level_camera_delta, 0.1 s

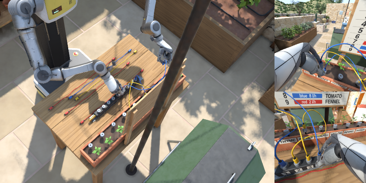R 87 1650 882, 55 82 16, 29 -1 -96, 0, tips 18 41 122, 19 64 123, 7 49 67, -11 47 60. L 332 1473 992, -8 82 -57, -99 0 15, 0, tips 18 -40 122, 19 -64 124, 7 -49 67, -11 -47 60. Base. Camera 1708, 10 88 47, 99 -11 0

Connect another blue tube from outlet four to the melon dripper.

R499504501500500500500t503526487i505476486m500500500r500500500 L500500500500500500499t505486494i502511495m500500500r500500500 B500500500
